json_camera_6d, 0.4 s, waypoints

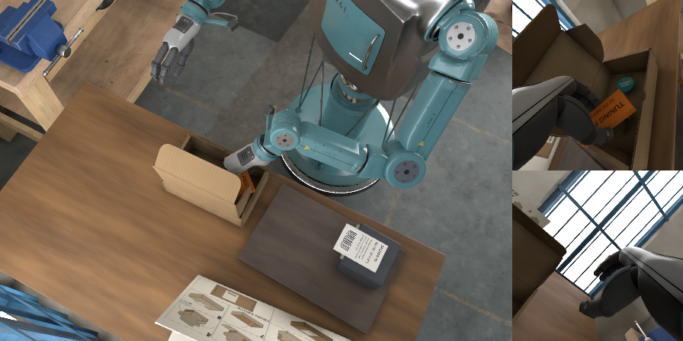R -206 -228 1149, -35 78 52, -40 38 -84, 54, tips 15 12 124, 21 82 125, 4 82 125. L -43 9 1235, -3 39 92, 92 -34 18, 40, tips 14 -19 124, 21 -74 125, 4 -75 125. Base. Camera 1252, 3 -38 -92
{"right": {"position": [-0.206, -0.228, 1.149], "rotation": [0.847, 0.502, -0.175, -0.397, 0.378, -0.836], "gripper": 0.054, "thumb": [0.015, 0.012, 0.124], "index": [0.021, 0.082, 0.125], "middle": [0.004, 0.082, 0.125]}, "left": {"position": [-0.043, 0.009, 1.235], "rotation": [-0.386, -0.855, 0.346, 0.922, -0.344, 0.178], "gripper": 0.040, "thumb": [0.014, -0.019, 0.124], "index": [0.021, -0.074, 0.125], "middle": [0.004, -0.075, 0.125]}, "base": [0.000, 0.000, 0.000]}

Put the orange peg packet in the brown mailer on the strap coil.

{"right": {"position": [-0.206, -0.228, 1.149], "rotation": [0.848, 0.501, -0.176, -0.397, 0.378, -0.837], "gripper": 0.055, "thumb": [0.015, 0.012, 0.124], "index": [0.021, 0.082, 0.125], "middle": [0.004, 0.082, 0.125]}, "left": {"position": [-0.085, 0.046, 1.271], "rotation": [-0.548, -0.779, 0.304, 0.836, -0.494, 0.241], "gripper": 0.025, "thumb": [0.014, -0.029, 0.122], "index": [0.021, -0.068, 0.124], "middle": [0.004, -0.070, 0.124]}, "base": [0.000, 0.000, 0.000]}
